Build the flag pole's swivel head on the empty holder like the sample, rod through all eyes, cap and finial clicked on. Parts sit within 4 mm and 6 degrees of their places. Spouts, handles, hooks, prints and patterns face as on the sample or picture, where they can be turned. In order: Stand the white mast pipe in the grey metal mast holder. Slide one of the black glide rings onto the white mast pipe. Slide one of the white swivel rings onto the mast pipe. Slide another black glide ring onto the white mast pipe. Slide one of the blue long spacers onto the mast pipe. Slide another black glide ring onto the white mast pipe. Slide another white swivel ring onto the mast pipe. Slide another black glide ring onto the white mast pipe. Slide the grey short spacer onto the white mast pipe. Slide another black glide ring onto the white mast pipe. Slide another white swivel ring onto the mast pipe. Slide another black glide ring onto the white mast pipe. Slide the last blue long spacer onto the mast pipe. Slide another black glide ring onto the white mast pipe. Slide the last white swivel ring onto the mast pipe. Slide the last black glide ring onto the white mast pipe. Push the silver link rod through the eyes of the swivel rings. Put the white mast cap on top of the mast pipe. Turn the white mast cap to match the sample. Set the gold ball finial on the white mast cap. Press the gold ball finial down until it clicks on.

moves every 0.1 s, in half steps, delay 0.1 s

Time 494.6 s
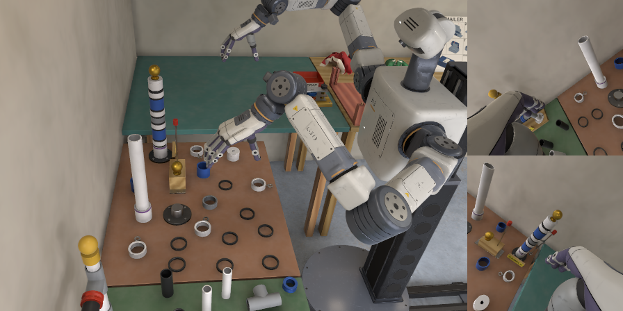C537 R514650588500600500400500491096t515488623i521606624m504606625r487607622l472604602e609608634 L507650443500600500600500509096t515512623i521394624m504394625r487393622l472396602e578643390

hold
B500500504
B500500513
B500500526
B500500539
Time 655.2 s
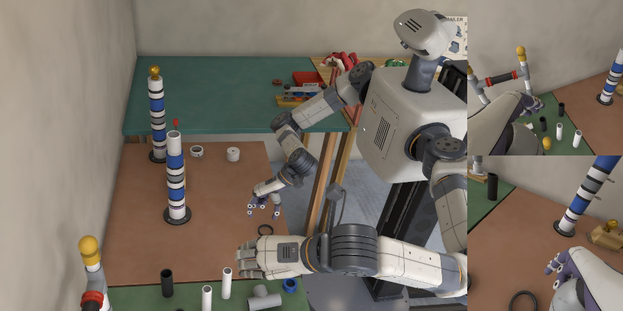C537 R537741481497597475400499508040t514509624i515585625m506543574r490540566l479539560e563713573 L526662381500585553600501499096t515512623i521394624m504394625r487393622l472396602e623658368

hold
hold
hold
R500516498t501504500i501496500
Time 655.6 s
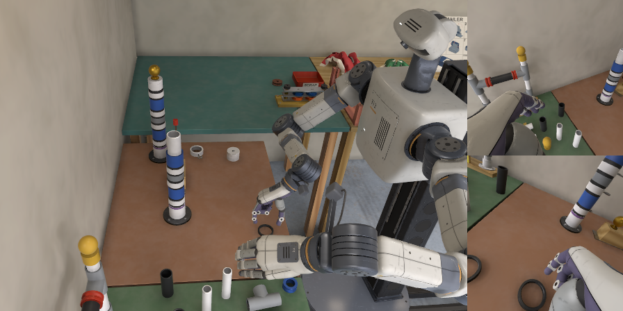C537 R539744481497597476400499506040t514509624i515585625m506543574r490540566l479539560e564714573 L526662381500585553600501499096t515512623i521394624m504394625r487393622l472396602e623658368

R499530496502500498500t501509500i501492500m500500498r500500498l500500498e502502500
R499536496t500503500i500497500m500501500r500500499l501500500
R500528498i500501500m500500501r500500501
R500518500t500497500r500500501l500500501
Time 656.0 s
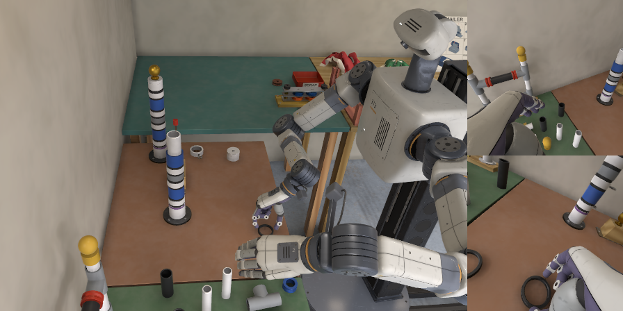C537 R539750480498597476400500506033t515513624i515580625m506544574r490540565l479539559e564715573 L526662381500585553600501499096t515512623i521394624m504394625r487393622l472396602e623658368

Ri500502500
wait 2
Rt500505500i499495500
Ri500495500
Ri500495500
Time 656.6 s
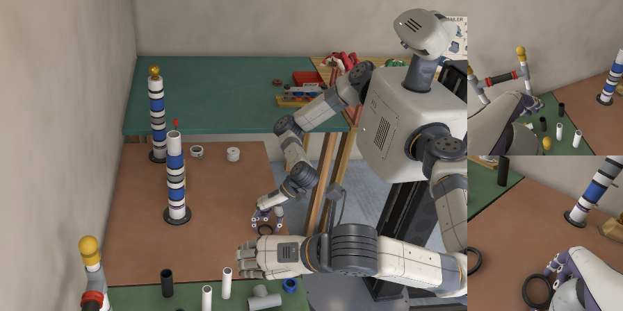C537 R539750480498597476400500506032t515514624i515579625m506543574r490540566l478539560e565715573 L526662381500585553600501499096t515512623i521394624m504394625r487393622l472396602e623658368

Rt500504500i500495500
Rt500502500i500497500m500500499r500500499l501500499
Rm500500498r500500498l501500498
Rm500500497
Rt500504500r500501498l500501498
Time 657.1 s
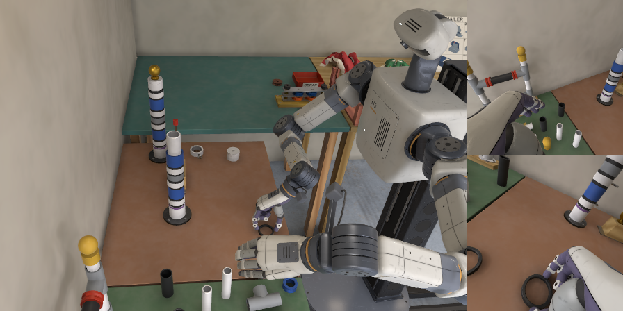C537 R539750480498597476400500506031t515514625i515577625m506543571r490541563l479540557e565715573 L526662381500585553600501499096t515512623i521394624m504394625r487393622l472396602e623658368

Rm500500498
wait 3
Rt500503500r500500499
R498498500
R494484501
R488466502r500500501
R472440506498498500500t500502500m500500501
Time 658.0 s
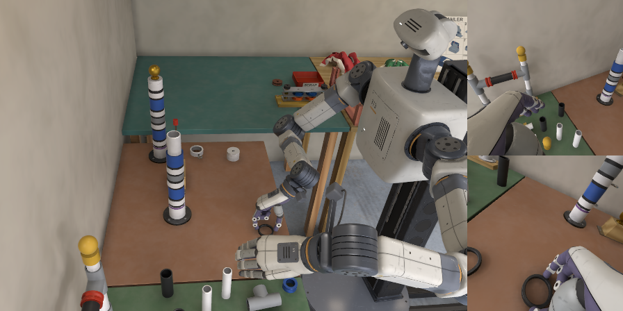C537 R538747480498597476400500506030t515515625i515577625m506543571r490541563l479540557e564714573 L526662381500585553600501499096t515512623i521394624m504394625r487393622l472396602e623658368

R455420510l500499501e465464507
R441406514500498500500e456452506
R437400514500498500500e456448504
R436400516500498500500i500499500e458448503
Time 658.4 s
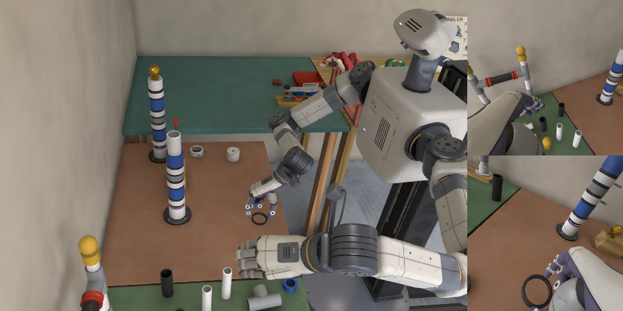C537 R530733482498597476400500505031t515514625i515577625m506543571r490541564l479539558e556706574 L526662381500585553600501499096t515512623i521394624m504394625r487393622l472396602e623657368

R436402516500498500500e460448501
R436400516500498500500e462446499
R435400515e465444496
R439402514500498500500e467444494
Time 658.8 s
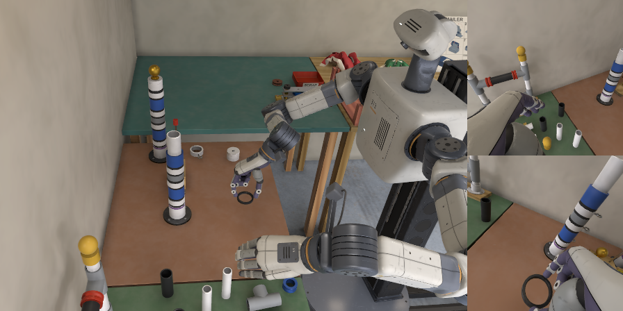C537 R515710486499597476400500503031t515515625i515578626m506543571r490541564l478539558e549695574 L526662381500585553600501499096t515512623i521394624m504394625r487393622l472396602e623658368

R440400516e469442494
R442400516e469438494
R442396516500500502500m500500501e470436490
R442398516
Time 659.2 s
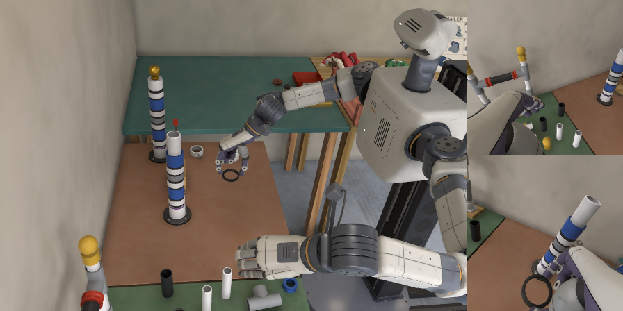C537 R505693488499597476400500503031t515515625i515578626m506543572r490541564l478539558e542683572 L526662381500585553600501499096t515512623i521394624m504394625r487393622l472396602e623658368

R442398516
R436400516
R432408517
R417422517500498500500
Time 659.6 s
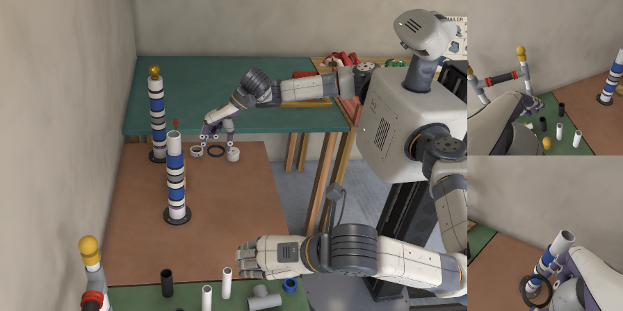C537 R492672492499597476400499502031t515515625i515578626m506543572r490541564l478539558e538670569 L526662381500585553600501499096t515512623i521394624m504394625r487393622l472396602e622658368

R405438516
R397464515
R399486515
R421506510500500502500
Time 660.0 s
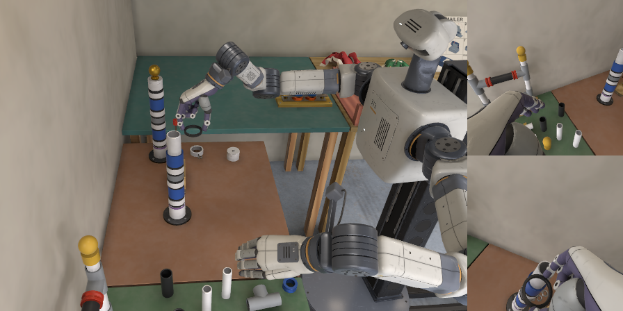C537 R474661495500597476400500501031t515515625i515578626m506543572r490541564l478539558e536660564 L526662381500585553600501499096t515512623i521394624m504394625r487393622l472396602e622658368

R446514507
R474514503e500498498
Re501500504
hold
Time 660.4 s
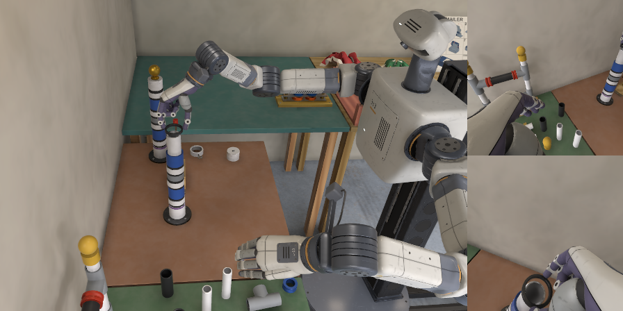C537 R464663496499597476400500501031t515515625i515578626m506543572r490541564l478539558e536659562 L526662381500585553600501499096t515512623i521394624m504394625r487393622l472396602e622658368

hold
hold
R500510498
R502518498
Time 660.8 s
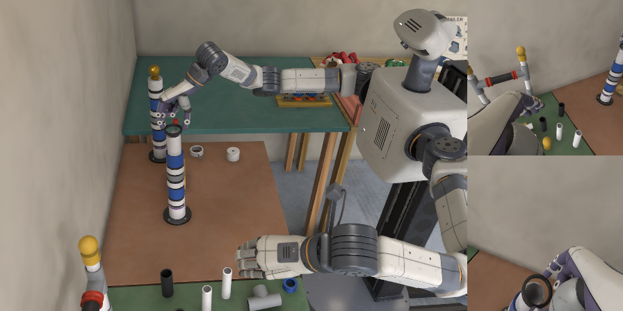C537 R464663496499597476400499501031t515515625i515578626m506543572r490541564l478539558e536659563 L526662381500585553600501499096t515512623i521394624m504394625r487393622l472396602e622658368

R502522498
R500520500
R500518500
R500518500498500500500
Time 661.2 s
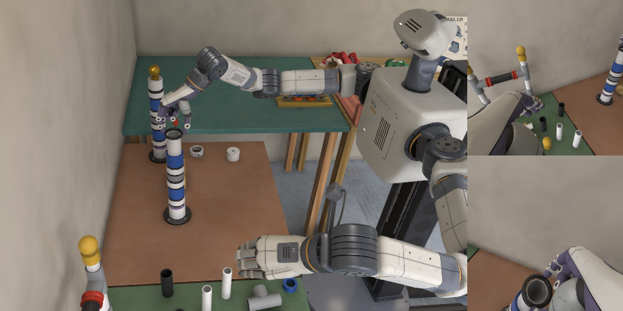C537 R464667496499597476400499501031t515515625i515578626m506543572r490541564l478539558e537662563 L526662381500585553600501499096t515512623i521394624m504394625r487393622l472396602e623658368

R500516502490500501500
R501512504480500501500
R501510506470500500500
R499514506466500500500
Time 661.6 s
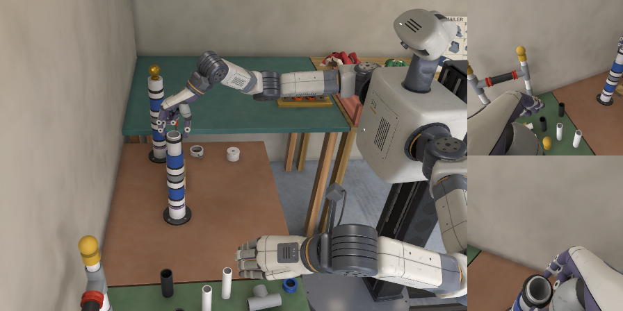C537 R464670496499594465400499502031t515515625i515578626m506543572r490541564l478539558e538668567 L526662381500585553600501499096t515512623i521394624m504394625r487393622l472396602e623658368

R499522506466500500500
R501530506470500500500e517548534
R501540504476500499500
R500548502482500500500
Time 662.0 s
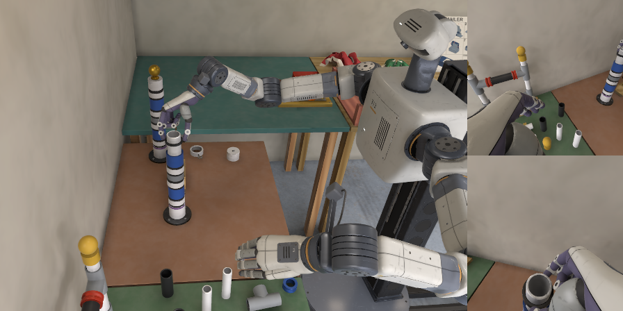C537 R464675496498585448400499502031t515515625i515578626m506543572r490541564l478539558e541677574 L526662381500585553600501499096t515512623i521394624m504394625r487393622l472396602e623657368

R500544500
R500532500t500501500
R500516498i500499500
Rt500499500i500501500
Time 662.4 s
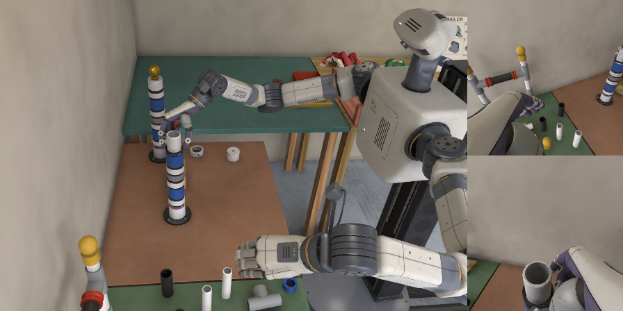C537 R464682496498582443400499502031t515514625i515578626m506543572r490541564l478539558e543683575 L526662381500585553600501499096t515512623i521394624m504394625r487393622l472396602e623658368

R500502500t500497500i500504500
Rt500496500i500504500
Rt500497500
Rt500499500m500500501r500500501l500500501
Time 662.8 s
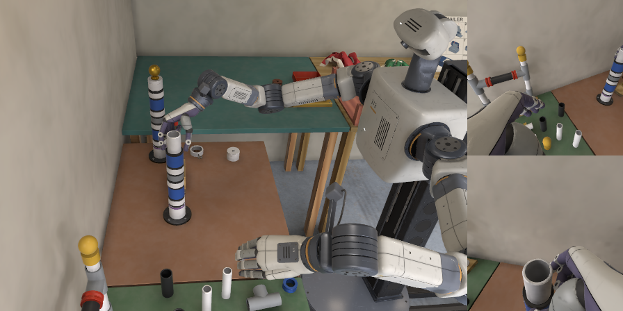C537 R464682496498582443400499502036t515511625i515582626m506543572r490541564l478539558e543683575 L526662381500585553600501499096t515512623i521394624m504394625r487393622l472396602e623658368

Rr500500502
Rm500500501l500500501
Rm500500501
Rr500499501l501500501
hold
R500498502500502500500t500498500i500503500
R503494508498508500500
R507492519498516500500
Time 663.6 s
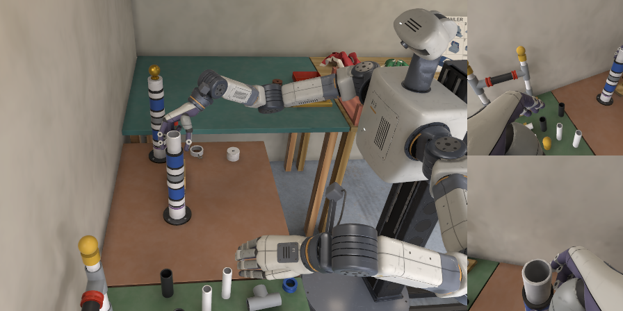C537 R464682497497582442400499504039t515510625i515584626m506543574r490540566l479539560e543683576 L526662381500585553600501499096t515512623i521394624m504394625r487393622l472396602e623657368

R511494535498526500500
R514498547498534500500
R517506556498538500500
R520512560498540500500
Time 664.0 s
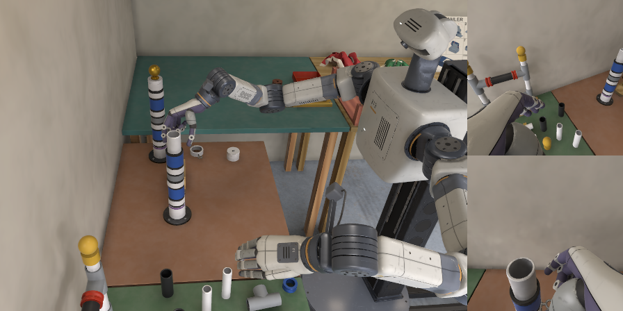C537 R467682505484581443403499525039t515509625i515585626m506543574r490540566l479539560e546686581 L526662381500585553600501499096t515512623i521394624m504394625r487393622l472396602e623658368

R522514562498540500500
R522518564498540500500e521520536
R522522564498540500500e523520537
R523524566498540500500
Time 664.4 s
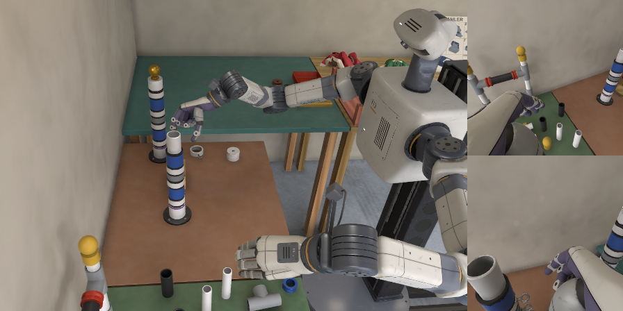C537 R470685518469580448414499551039t515509625i515585626m506543574r490540566l479539560e550691588 L526662381500585553600501499096t515512623i521394624m504394625r487393622l472396602e623658368

R520526562498538500500
R520528560498538500500
R518532558500540500500
R516536558500540502500
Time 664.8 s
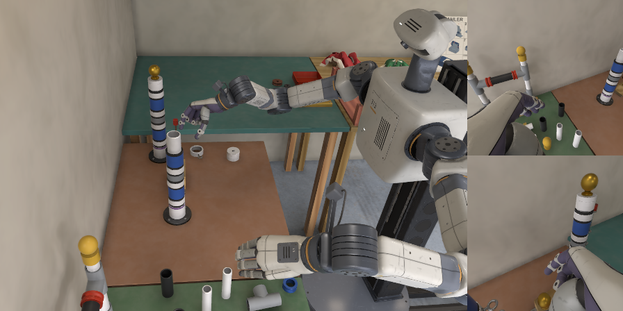C537 R474690531455579457431500572039t515509625i515585626m506543574r490540566l479539560e554695592 L526662381500585553600501499096t515512623i521394624m504394625r487393622l472396602e623658368

R513542555500540502500
R509548555498540502500
R507554556498540500500e519520510
R508560558500540500500
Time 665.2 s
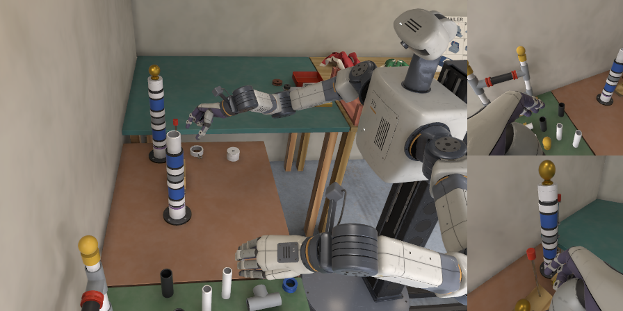C537 R476700543444578471453500588039t515509625i515585626m506543574r490540566l479539560e559700594 L526662381500585553600501499096t515512623i521394624m504394625r487393622l472396602e623658368

R506564560500540502500
R506566562500540502500
R506568562500538502500
R506568562501540504500
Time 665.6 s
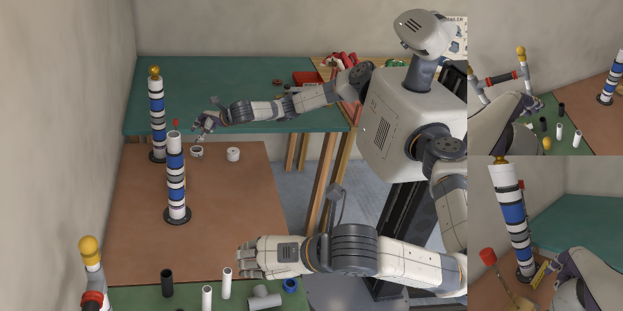C537 R477714557437577489482499598039t515509625i515585626m506543574r490540566l479539560e564705595 L526662381500585553600501499096t515512623i521394624m504394625r487393622l472396602e623658368

R506566560501540504500e518520498
R503562556500540502500e511516492
R503560552500540502500e508516487
R504554546500540502500e503516479
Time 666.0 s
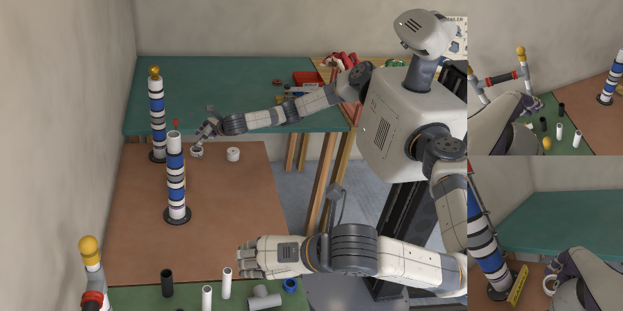C537 R477725568435575505506499600039t515509625i515585626m506543574r490540566l479539560e567709594 L526662381500585553600501499096t515512623i521394624m504394625r487393622l472396602e623658368

R503550542500540502500
R503546536500540502500
R500542530500540502500
R499534526500540500500e489512447
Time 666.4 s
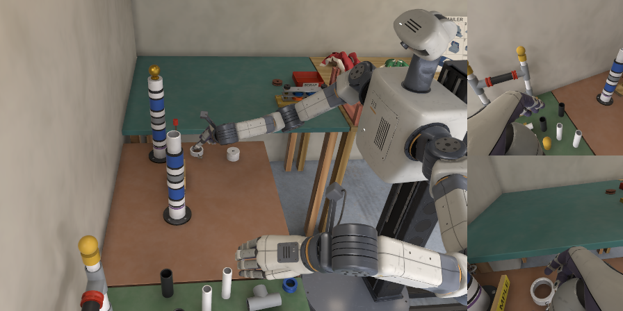C537 R478736577438574525537500593039t515509625i515585626m506543574r490540566l479539560e566712588 L526662381500585553600501499096t515512623i521394624m504394625r487393622l472396602e622658368

R499530520500540500500e488512437
R500526514500538500500e487508431
R499520508502538500500e483500432
R499514504500532500500e480494438
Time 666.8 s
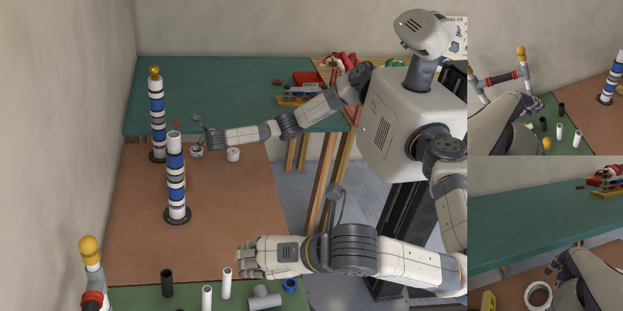C537 R478740580445574538557500582039t515509625i515585626m506543574r490540566l479539560e563713575 L526662381500585553600501499096t515512623i521394624m504394625r487393622l472396602e623658368

R498510500500524500500e484494452
R498504500500514500500e490494471
hold
hold
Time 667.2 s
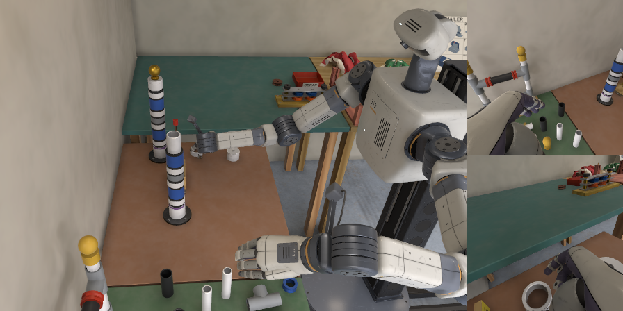C537 R478741581450575545566500575039t515509625i515585626m506543574r490540566l479539560e561712568 L526662381500585553600501499096t515512623i521394624m504394625r487393622l472396602e623658368

hold
R497508506
R491518511502502500500e499500490
R492530513e502504482
R493534507e504504481
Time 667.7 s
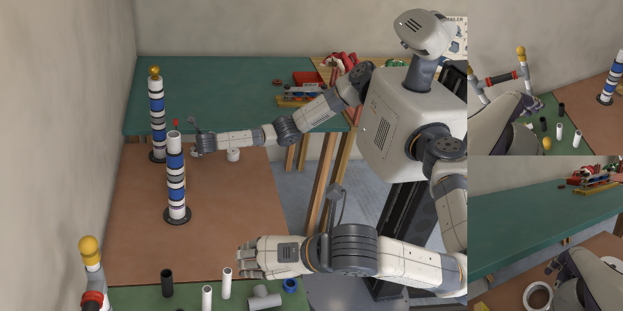C537 R477744582451574545567499574039t515509625i515585626m506543574r490540566l479539560e561712566 L526662381500585553600501499096t515512623i521394624m504394625r487393622l472396602e622658368

R498532502
R500522500
R500512500
hold
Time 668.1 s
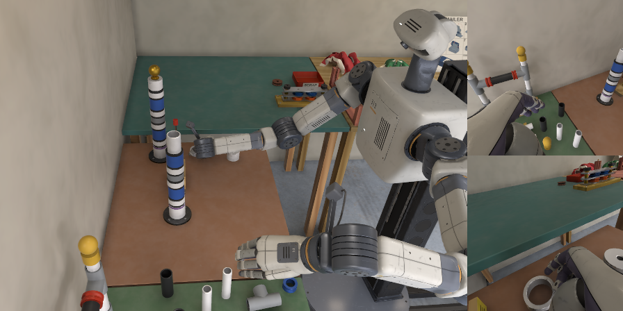C537 R476749583451574546567499574039t515509625i515585626m506543574r490540566l479539560e561713564 L526662381500585553600501499096t515512623i521394624m504394625r487393622l472396602e622658368

hold
Rt500504500i500496500
hold
Ri500496500
Rt500503500i500495500
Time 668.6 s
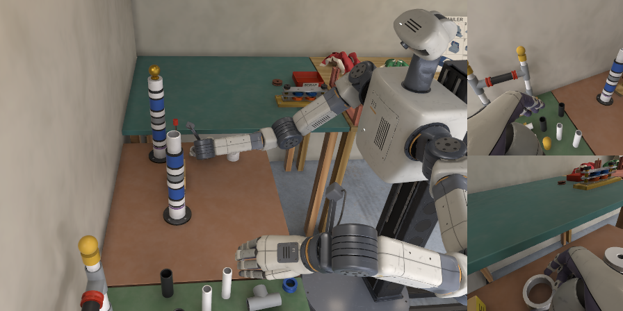C537 R476749583451574546567499574034t515513625i515580626m506543574r490540566l479539560e561713564 L526662381500585553600501499096t515512623i521394624m504394625r487393622l472396602e622658368

Rt500503500i500495500
Ri500499500
Ri501497499r500500499
Rt501506499i501493499m500500497r500500497l500500498
Rl500500497
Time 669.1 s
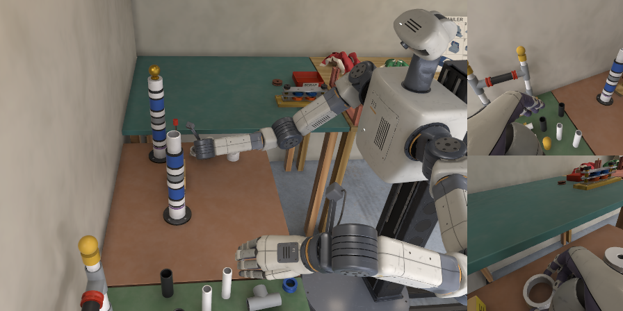C537 R476749583451574546567499574032t515513625i515579625m506543573r490540565l479539559e561713564 L526662381500585553600501499096t515512623i521394624m504394625r487393622l472396602e622658368

Rt501508499i501492500m500500497r500500497
Rm500500497r500500497l501500497
Rm500500497r500500497
Rm500500497r500500497l501501498
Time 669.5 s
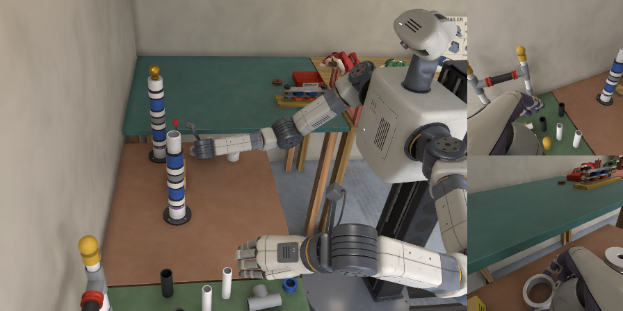C537 R476749583451574546567499574032t515514624i515578626m506543569r490540561l479539555e561713564 L526662381500585553600501499096t515512623i521394624m504394625r487393622l472396602e622658368

Rm500500497r500501497l500501498
R500496500500498500500
R500490500500492500500i500492499m500501498l500501498
R502482500500484500500
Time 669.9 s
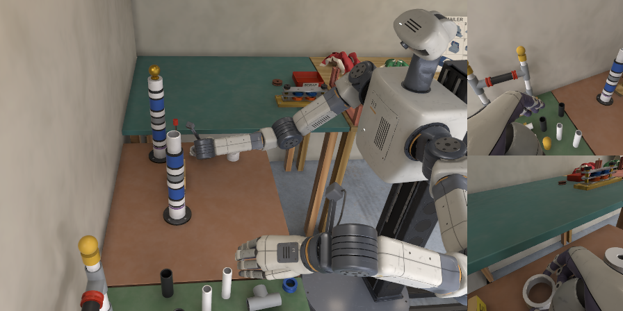C537 R476749583450574545566499576032t515514624i515578626m506544566r491540559l479540553e562713565 L526662381500585553600501499096t515512623i521394624m504394625r487393622l472396602e622658368

R502474500500474500500m500501498r499501499l500501499e534528526
R504466499500466500500e540532531
R503460496500462500500
R501454494500460500500
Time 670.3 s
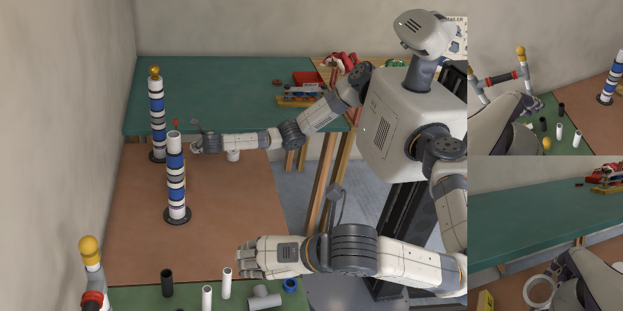C537 R477741582441574531545499589032t515514624i514578626m506545564r490541558l479541552e569719572 L526662381500585553600501499096t515512623i521394624m504394625r487393622l472396602e622658368

R500452488500460498500
R500446484500460498500
R499440478500460498500
R497436474500460500500
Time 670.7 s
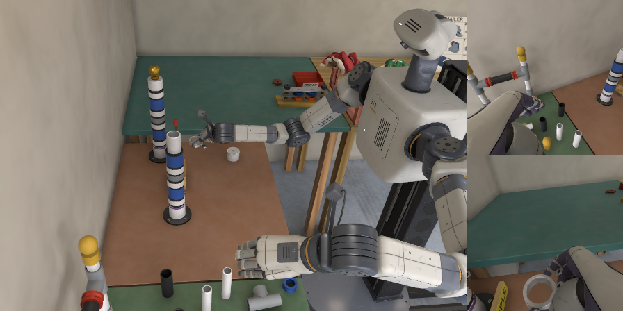C537 R476732578436575515522499597032t515514624i514578626m506545564r490541558l479541552e573720580 L526662381500585553600501499096t515512623i521394624m504394625r487393622l472396602e622658368

R496432470500458500500
R496432468500460498500e496486535
R496430466500460498500e492482533
R496428466500460500500e489480528
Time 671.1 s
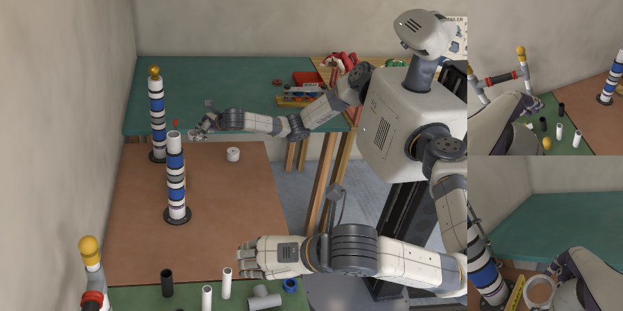C537 R475718571435576497494499600032t515514624i514578626m506545564r490541558l479541552e573718586 L526662381500585553600501499096t515512623i521394624m504394625r487393622l472396602e622658368

R494428467500458500500e489480524
R494432467500460500500e487480522
R494436471500460500500e485478522
R494438471498460500500e485478522
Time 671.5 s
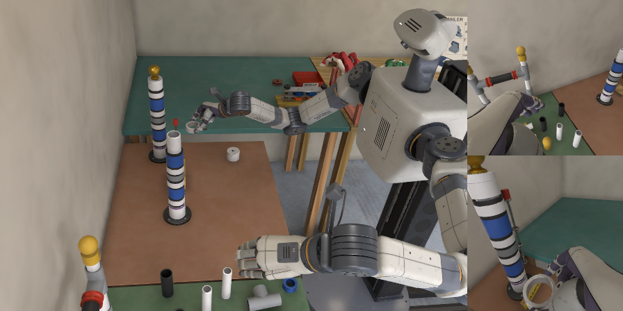C537 R474703563439576477463498593032t515514624i514578626m506545564r490541558l479541552e570714591 L526662381500585553600501499096t515512623i521394624m504394625r487393622l472396602e623658368

R494440472498460500500
R494442471498460500500
R494444472500460500500
R492446471500460502500
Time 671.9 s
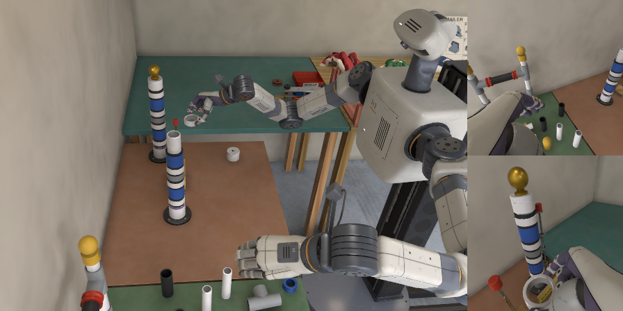C537 R474691557448576461439499579032t515514624i514578626m506545564r490541558l479541552e566709594 L526662381500585553600501499096t515512623i521394624m504394625r487393622l472396602e622658368

R492448471498460502500
R492448469498458500500
R492450469498458500500
R492450469498460500500
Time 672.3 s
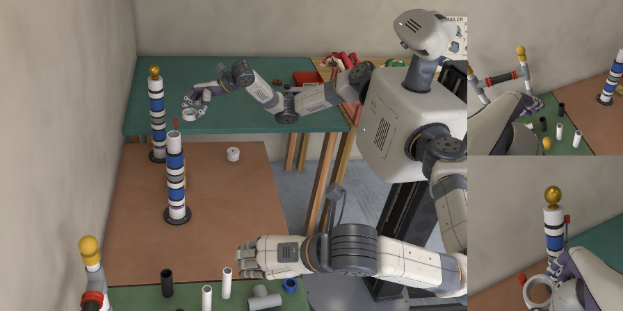C537 R473683551459575449421499562032t515514624i514578626m506545564r490541558l479541552e562704595 L526662381500585553600501499096t515512623i521394624m504394625r487393622l472396602e622658368

R491454465498460500500
R489454461500460502500e471464498
R489456459500460502500
R488458457498460500500
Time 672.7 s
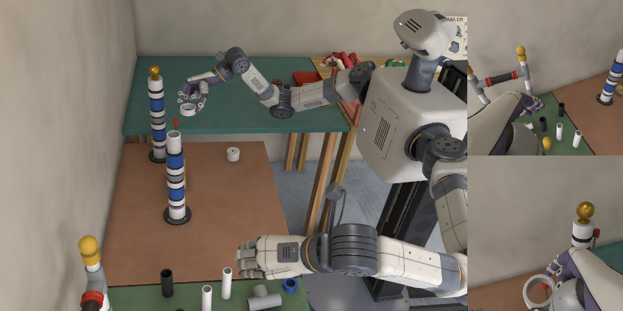C537 R471673543474575439408499538032t515514624i514578626m506545564r490541558l479541552e557697595 L526662381500585553600501499096t515512623i521394624m504394625r487393622l472396602e622658368

R490460451498460500500
R489462443498460500500
R486464437500460500500
R484468427500460500500
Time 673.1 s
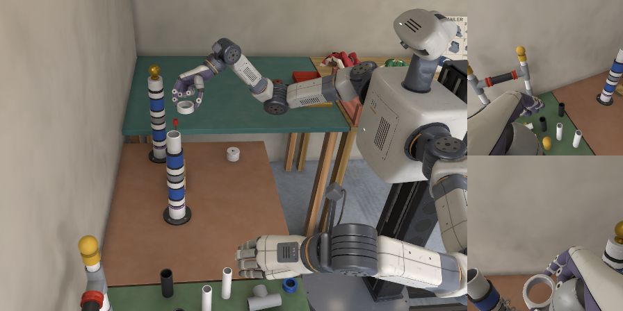C537 R469666532492575434401499511032t515514624i514578626m506545564r490541558l479541552e550690589 L526662381500585553600501499096t515512623i521394624m504394625r487393622l472396602e622658368

R483472417500460500500
R482478410500460500500
R481484404500460500500
R481490402500460500500
